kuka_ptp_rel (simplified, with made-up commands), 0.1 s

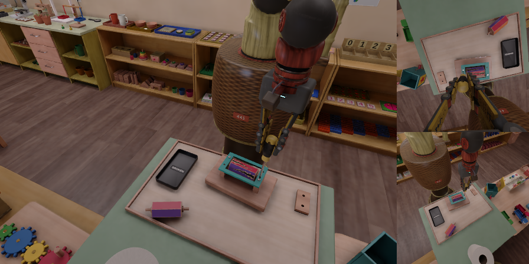R joints -20 4 37 112 -1 27 -151, 428 142 938, 0 -1 -100, -14 -99 1, 24. Torso joints 269. Camera 853 170 1312, -67 -36 -65, -47 88 0

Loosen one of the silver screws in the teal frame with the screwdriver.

PTP_REL {A1 0.00, A2 0.06, A3 0.00, A4 -0.12, A5 -0.01, A6 0.26, A7 12.38}
GRIP(15.2)
